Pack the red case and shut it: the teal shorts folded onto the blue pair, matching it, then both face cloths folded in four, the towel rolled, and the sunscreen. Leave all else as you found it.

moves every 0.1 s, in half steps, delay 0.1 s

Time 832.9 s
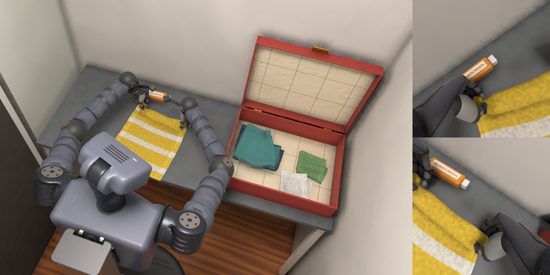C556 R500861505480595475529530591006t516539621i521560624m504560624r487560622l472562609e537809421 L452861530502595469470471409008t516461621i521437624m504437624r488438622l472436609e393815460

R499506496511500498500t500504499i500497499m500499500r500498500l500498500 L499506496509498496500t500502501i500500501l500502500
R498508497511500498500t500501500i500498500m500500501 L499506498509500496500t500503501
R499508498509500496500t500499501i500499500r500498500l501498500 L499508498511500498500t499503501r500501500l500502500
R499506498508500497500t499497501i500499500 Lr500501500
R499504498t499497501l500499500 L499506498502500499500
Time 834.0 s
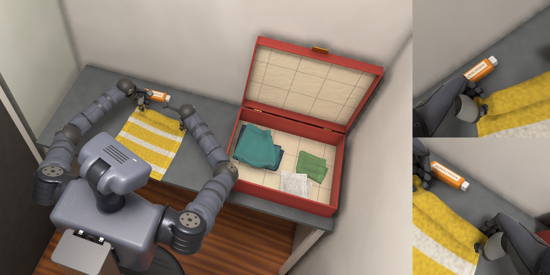C556 R500862505483597485530520593012t515534624i521561626m504560625r487556622l472558609e541811418 L452862529505597478470481407012t516465623i521437625m504438625r488442622l472440609e389818457

hold
R500504500 L501506497m500500501
hold
R499504498
hold
hold
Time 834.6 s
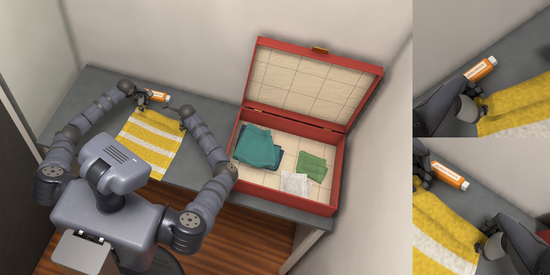C556 R499863504483597485530519593012t515534624i521561626m504560625r487556622l472558609e541812418 L452862529505597478470481407013t515465623i521437625m504438626r488442622l472440609e389819457

Rt500499501
hold
Rt500501500i500499499m500499500 Lt500500501i500501500m500501500
R499504498t501511497i500493498m500496499r500499500l500499500 L501504497t501491497i499506498m500504498
R498504497t502522492i500487496m500493498 L498504494t502480493i499512496m501507497r500501500l500501500
R499504496t503530487i499484494m501491497 L497506492t504473487i499516494m501509496
R499504496t503528487i499484494m501491497r500499500l500499500 L497504495t503476489
Rt503528487m501491497r500498500l500498500 Lr500501500l500501500
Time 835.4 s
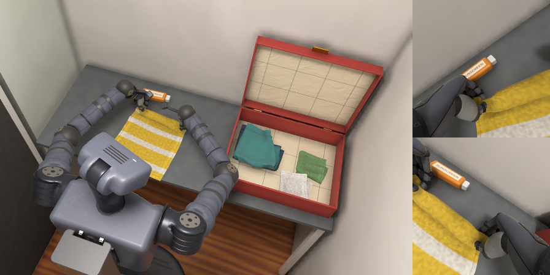C556 R499862504483597485530519593005t516539623i521559625m504558625r487555622l472556609e541812418 L452862528506597478470481407002t516458621i521441624m504441624r488443622l472441609e388819457

Rm500490496
Ri499483493r500498500l500498500 Li499514495m500508497r500502500l500502500
Rt503528486i499482493m500489496 Lt503478489
R500506500
Rr500499500 Li500515495m501508497
Rt503529486l500499500 Lr500501500
Ri498482493r500499500 Lt503477489l500501500
Lt503477489m501509497r500502500
R499504498502500499500 L500502500503500501500i498515494
R499498498505502497500r500499500l500499500 L499498498506502498500t503477489i498516494m500509496l500501500
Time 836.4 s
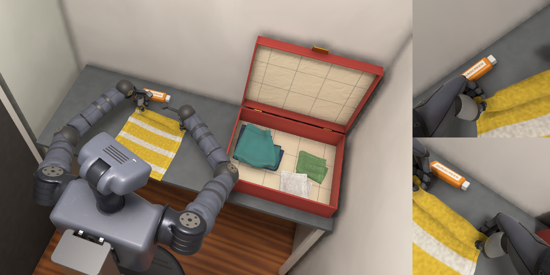C556 R499862504483597486530519593004t515539623i520558625m503557626r487551622l472553609e541812418 L452862528506598479470481407001t516457622i522441625m504442625r488445622l472444609e387819456

R499494496511504495500i500481493m501489496 L498494497511504495500m500509496r500502500
R497490492517506493500 L497488495517506493500
R496488491522506493500 L496486491522506493500t504476488i500517494m501510496l500501500
R495488489523506492500t503530485m502490495r500499500l501499500 L495488489523504492500t503482492i500514495m501508497
R493490490525504491500i497481492 L494490487524504489500t501490496i500510497m501506498r500501499
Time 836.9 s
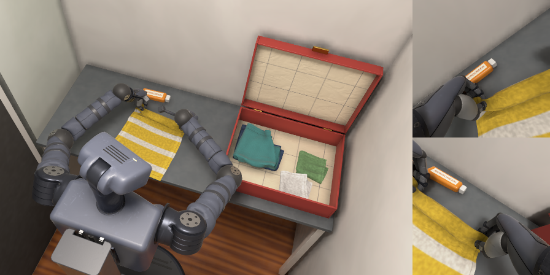C556 R499860503488599500535504594002t516539623i523557626m503555626r487550622l472552609e546814414 L451859527510599493465497406000t516457622i522441625m504442626r487447622l472445609e378823452

R495492489525504491500 L494492487524504489500t501492498i499508498l501501500
R494494487523504492500 L492494488523504492500
R494496487523504492500 L493496486523504492500i499509497r500501500
R494498487522502490500 L493498486522504490500t500491497l500501500
R493498486522502490500e507512488 L492500484524504489500
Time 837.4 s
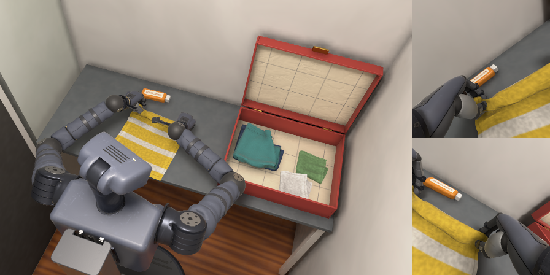C556 R498858501496598521537482591002t515540623i520558626m505555626r487549622l473551609e548818410 L450858524518598513463519409001t516457623i522440626m504442626r487447621l473446609e370827446

R493498486524504489500e505512489 L490500485524502489500i498510497r500501500
R493500486524502489500 L492502484522502490500
R493504486523502492500 L492502484522502490500
R495504484523502492500 L492504484524502489500t501491496
R492506484524500489500 L492506484524500489500m500506497
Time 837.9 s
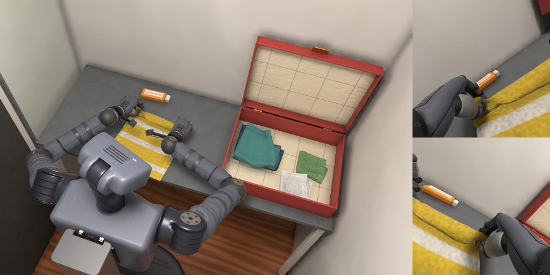C556 R496857497506590542537459583002t515540623i520558626m505555626r487549622l473551609e549823407 L448857521527590533464542417000t516457623i521440626m504442626r487448622l473447609e362833436

R492506484524500489500 L492506484524500489500t501489496i499511496m500507497
R492508484522500490500 L491508482524500489500t501486494i499513495
R491510482522500490500 L490510481522500490500t501489496i500511496
R491512482521500491500e493514490 L490512481521500491500t501486494i499513495m501508496
R493510486517500493500 L491512482517500493500t502483493i499515495
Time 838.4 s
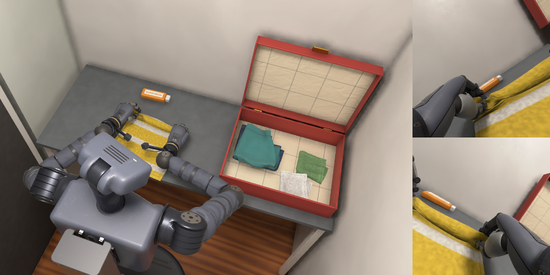C556 R494859493515577562531437571001t516541623i520559626m505555626r487549622l473551609e547829402 L446859516537576553469564430000t516456622i521440626m504443626r487448622l473447609e361845418

R496506491511500495500 L492510488509500496500t502480491i499516494m501509496
R497504495 L497506495503500498500t502478489i499518493m501510495
Lt502481491i499517493m500510495r500501500l500501500
Li498516494
Lt500490496i498512496m500507497
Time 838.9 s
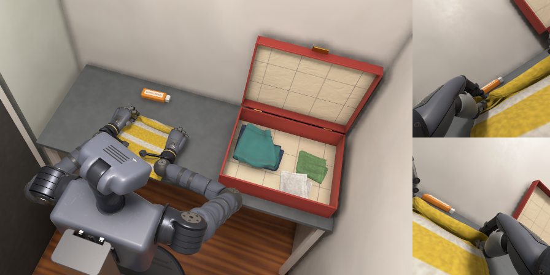C556 R493860492517572567529431566001t516541623i520559626m505555626r487549622l473551609e547830401 L444860514539571558471570434000t517456622i522440626m504443626r487449622l473447609e363847413

Lt500492497i498511496
hold
L500500500t500496498i499508497m501503498r500498500l499497501
L499498498t499507501i500501499m501496499r500492500l498490501
L498498497t499516502i500494499m500491499r500488500l500486500
L498496497t498517502i500493499m500490499l501487500
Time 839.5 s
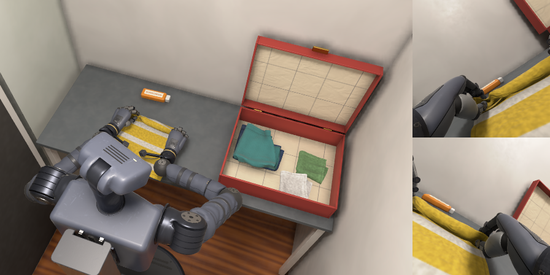C556 R493860492517572567529431566001t516541623i520559626m505555626r487549622l473551609e547830401 L444859514539572558471569434008t516462623i521439625m504439625r487442622l471439610e362847413

L499496496t499513501i500492500r500491500
L499496496500498500500t499506500i500497500m500497500r500494500l501496500
L499498496t500503500
hold
hold
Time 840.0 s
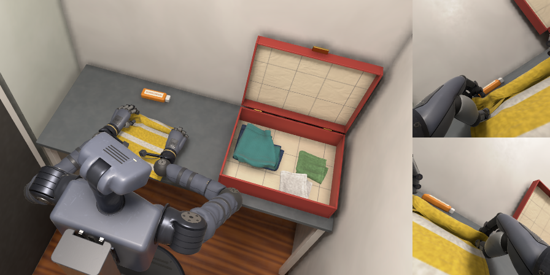C556 R493860492517572567529431566001t516541623i520559626m505555626r487549622l473551609e547830401 L444859513538572558471569434026t515474624i521432625m504433625r487432622l473430609e362848412

hold
L498492494496502501500t500505500i500498500m500498500r500497500l500497500
L496484486492502503500
L495478489486500507500m500498500e462460537
L499474496478500510500t500500501e464448557
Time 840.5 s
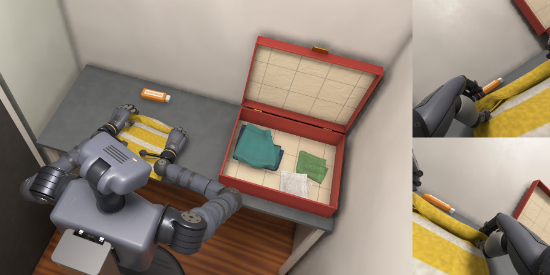C556 R493860492517572567529431566001t516541623i520559626m505555626r487549622l473551609e547830401 L443856511537576554469564430032t515478624i521431625m504431625r487430622l473428609e357843416

L502470506473500510500
L504472514472502511500t500498500
L505476518473502513500
L506480520471500514500
L509486521470500513500
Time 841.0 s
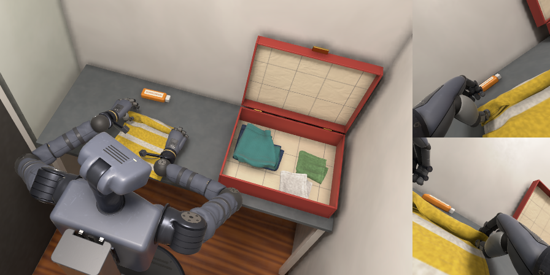C556 R493860492517572567529431566001t516541623i520559626m505555626r487549622l473551609e547830401 L444850514527591532463540416031t515476624i521430625m504430625r487429622l473428609e355829434

L510492522472500511500
L508498523472500511500
L509498525472500511500
L510500527473500513500
L510500527471500514500
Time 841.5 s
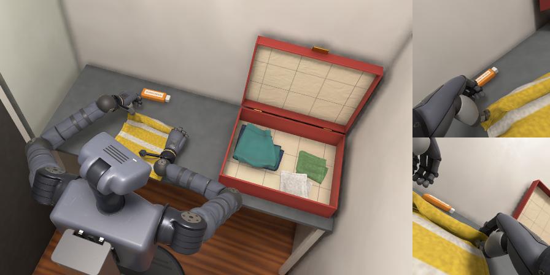C556 R493860492517572567529431566001t516541623i520559626m505555626r487549622l473551609e547830401 L446849519516598506460512409031t515476624i521430625m504430625r487429622l473428609e365823447

L511500528471500514500
L513500530474500512500
L511502524479500509500
L508500516484500505500
L504500509491500504500
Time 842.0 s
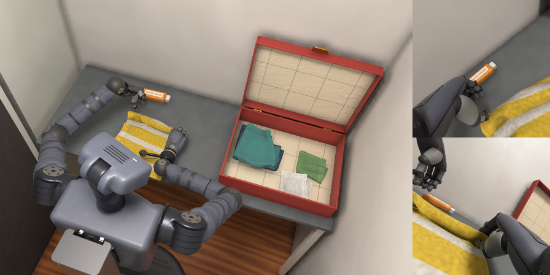C556 R493860492517572567529431566001t516541623i520559626m505555626r487549622l473551609e547830401 L449849525507598483460487409031t515476624i521430625m504430625r487429622l473428609e379816456

hold
hold
hold
L496504493503498501500t500501500i500499500
L490508485503496501500
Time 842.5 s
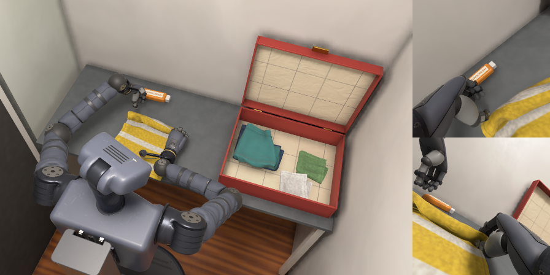C556 R493860492517572567529431566001t516541623i520559626m505555626r487549622l473551609e547830401 L448850525506598482460486409031t515476624i521430625m504430625r487429622l473428609e379816456

L487516480500494500500
L486520478500494500500
L487524484
L494526492501496502500
L498530497
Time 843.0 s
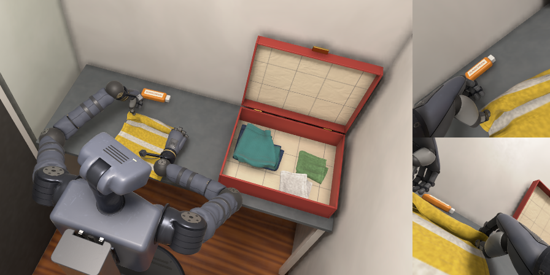C556 R493860492517572567529431566001t516541623i520559626m505555626r487549622l473551609e547830401 L445855520506598483465487407032t515477624i521429625m504430625r487429622l473428609e375820453

L502534499
L500530500
L500520500
L500512500
Lt500499500
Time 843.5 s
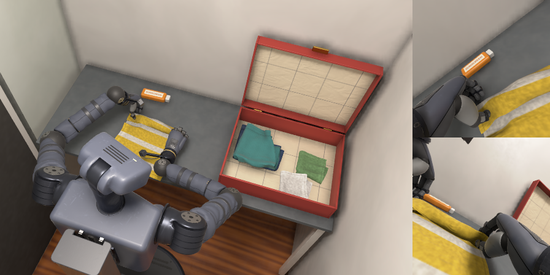C556 R493860492517572567529431566001t516541623i520559626m505555626r487549622l473551609e547830401 L445862520506598484465487407033t515478624i521429625m504430625r487429622l473428609e375822452

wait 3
Lt500498500
L502506499
hold
L499508498t500498500
hold
L500506500
hold
hold
L500508500497500499500t500495500i500503500m500504500r500505500l500503500
L500510500493500500500i500510500r500506500l500504500
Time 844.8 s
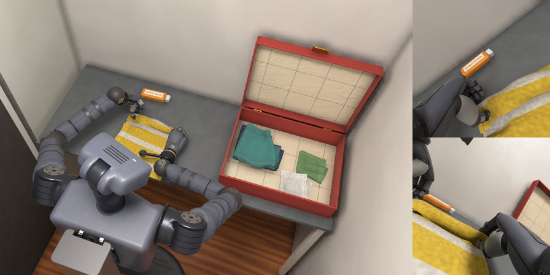C556 R493860491517572567529431566001t516541623i520559626m505555626r487549622l473551609e547830401 L445862520506598483465486407032t515477624i521430625m504430625r487429622l473428609e375822452

L500510500491500501500t500495500i500507500m500505500r500506500l500505500
L500510500491500504500t500499500i500505500m500505500r500505500l500505500
L499510498491500504500i500502500m500505500l500505500
L501510497491500504500t501487497i499506498m500502499r500505500l500506500
L499508496491500504500t502475492i499512496m500504498r500504500l500505500
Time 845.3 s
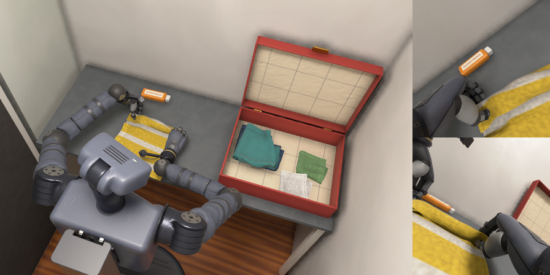C556 R493860491517572567529431566001t516541623i520559626m505555626r487549622l473551609e547830401 L445862520504597475466478409022t515475625i521438625m504438625r487438622l473435609e379821454

L498508494492500503500t504467488i499516494m500505497l500504500
L498508497492500503500t503473490i500512496r500502500
L498508497491500504500t502480492r500502500l500502500
Lt502484494i499509497m501503500r500503500l500502500
Lt501487495i499508497l500502500
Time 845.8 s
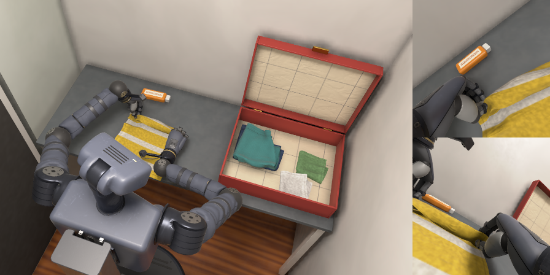C556 R493860491517572567529431566001t516541623i520559626m505555626r487549622l473551609e547830401 L445862519501594467466470411004t516462622i521443624m504441623r487442622l473441609e381820455

Lt501490497i499507498r500503500l500502500
Lt500494498i500506499m500501500
Lt500493498l500501500
L498508497t502482493i499511496m500504499l500501500
L497508492t503475489i499515494m500507498r500502499
Lt503474489i499515494l500501500
